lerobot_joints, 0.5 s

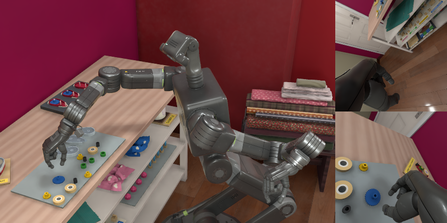R joints 104 4 -92 70 66 -67 55, 618 90 888, -1 -1 -100, 95 30 -1, 12, tips 15 28 125, 15 66 126, 7 44 74, -10 40 66, -21 39 60. L joints -51 -6 130 117 118 -110 -85, -121 465 920, 10 39 -91, -97 26 0, 12, tips 15 -27 124, 16 -65 126, 7 -44 74, -10 -40 66, -21 -39 59. Torso joints 183. Base. Camera 401 1533 1941, -13 -85 -51, -99 16 -1
{"right_j1.pos": 104.4, "right_j2.pos": 3.7, "right_j3.pos": -92.0, "right_j4.pos": 69.7, "right_j5.pos": 66.2, "right_j6.pos": -67.0, "right_j7.pos": 54.6, "right_grip.pos": 12, "right_thumb_x.pos": 15.2, "right_thumb_y.pos": 27.8, "right_thumb_z.pos": 124.5, "right_index_x.pos": 15.0, "right_index_y.pos": 65.8, "right_index_z.pos": 125.7, "right_middle_x.pos": 6.6, "right_middle_y.pos": 43.7, "right_middle_z.pos": 74.2, "right_ring_x.pos": -9.6, "right_ring_y.pos": 40.4, "right_ring_z.pos": 66.2, "right_little_x.pos": -21.5, "right_little_y.pos": 39.2, "right_little_z.pos": 59.8, "left_j1.pos": -51.1, "left_j2.pos": -6.5, "left_j3.pos": 129.8, "left_j4.pos": 117.4, "left_j5.pos": 118.3, "left_j6.pos": -110.2, "left_j7.pos": -84.7, "left_grip.pos": 12, "left_thumb_x.pos": 14.7, "left_thumb_y.pos": -27.5, "left_thumb_z.pos": 124.2, "left_index_x.pos": 15.7, "left_index_y.pos": -65.1, "left_index_z.pos": 125.9, "left_middle_x.pos": 6.7, "left_middle_y.pos": -43.7, "left_middle_z.pos": 73.8, "left_ring_x.pos": -9.7, "left_ring_y.pos": -40.1, "left_ring_z.pos": 65.8, "left_little_x.pos": -21.4, "left_little_y.pos": -38.9, "left_little_z.pos": 59.3, "t1.pos": 182.6, "forward.pos": 0.0, "left.pos": 0.0, "turn_left.pos": 0.0}

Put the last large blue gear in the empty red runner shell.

{"right_j1.pos": 103.0, "right_j2.pos": -0.8, "right_j3.pos": -92.1, "right_j4.pos": 65.2, "right_j5.pos": 64.7, "right_j6.pos": -66.3, "right_j7.pos": 55.1, "right_grip.pos": 13, "right_thumb_x.pos": 15.3, "right_thumb_y.pos": 27.5, "right_thumb_z.pos": 124.6, "right_index_x.pos": 14.8, "right_index_y.pos": 65.8, "right_index_z.pos": 125.7, "right_middle_x.pos": 6.5, "right_middle_y.pos": 43.8, "right_middle_z.pos": 74.4, "right_ring_x.pos": -9.6, "right_ring_y.pos": 40.4, "right_ring_z.pos": 66.3, "right_little_x.pos": -21.3, "right_little_y.pos": 39.3, "right_little_z.pos": 59.9, "left_j1.pos": -51.1, "left_j2.pos": -6.6, "left_j3.pos": 129.8, "left_j4.pos": 117.5, "left_j5.pos": 118.4, "left_j6.pos": -110.2, "left_j7.pos": -84.7, "left_grip.pos": 12, "left_thumb_x.pos": 14.8, "left_thumb_y.pos": -27.5, "left_thumb_z.pos": 124.1, "left_index_x.pos": 15.6, "left_index_y.pos": -65.2, "left_index_z.pos": 125.9, "left_middle_x.pos": 6.6, "left_middle_y.pos": -43.7, "left_middle_z.pos": 73.2, "left_ring_x.pos": -9.7, "left_ring_y.pos": -40.1, "left_ring_z.pos": 65.9, "left_little_x.pos": -20.8, "left_little_y.pos": -39.0, "left_little_z.pos": 58.7, "t1.pos": 182.6, "forward.pos": 0.0, "left.pos": 0.0, "turn_left.pos": 0.0}
